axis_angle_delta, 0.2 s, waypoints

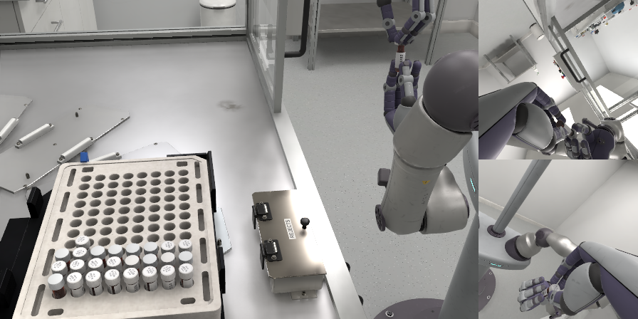R 342 146 308, -9 20 -98, -91 37 16, 10, tips 16 36 136, 23 62 138, 5 63 138, -12 58 134. L 332 162 251, 17 -29 94, -32 89 33, 1, tips 16 -43 136, 24 -65 139, 5 -55 137, -12 -55 134. Camera 402 1014 617, 21 -80 -57, -97 -25 0

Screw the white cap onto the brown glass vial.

right position: -0.1 0.2 -0.4; rotation: -0.05 -0.05 -1.00 0.7; gripper: 0.0; thumb: 0.2 1.6 -0.5; index: -0.1 -1.1 -0.4; middle: 0.0 -0.8 -0.4; ring: 0.0 0.1 0.0
left position: 0.0 0.0 0.0; gripper: 0.0; thumb: 0.7 -2.5 -1.1; index: -0.2 3.1 -1.6; middle: 0.0 -0.1 0.0; ring: 0.0 0.0 0.0
